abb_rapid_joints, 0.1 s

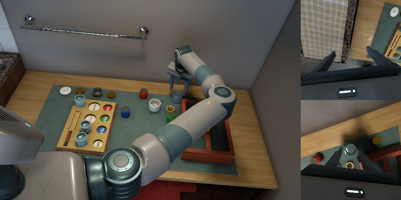R joints 85 68 -92 73 -96 78 -128, 627 -651 89, 10 -10 -99, -71 -71 0, 67. L joints 99 42 -83 90 -83 103 -131, 648 274 280, 0 0 -100, 0 -100 0, 128. Torso joints 687. Base. Camera -227 -185 1015, 64 -24 -73, -27 -96 8
T_ROB_R: MoveAbsJ [85.4,67.8,-91.9,73.2,-96.2,78.3,-128.5], vmax, fine, tool0;
T_ROB_R: g_MoveTo 66.7;
T_ROB_L: MoveAbsJ [99.2,41.9,-82.9,90.0,-83.1,103.2,-130.6], vmax, fine, tool0;
T_ROB_L: g_MoveTo 128.0;
Set_torso [687.3];
Set_base [0.0,0.0,0.0];

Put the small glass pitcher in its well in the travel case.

T_ROB_R: MoveAbsJ [83.5,67.5,-92.2,72.8,-96.3,76.3,-128.3], vmax, fine, tool0;
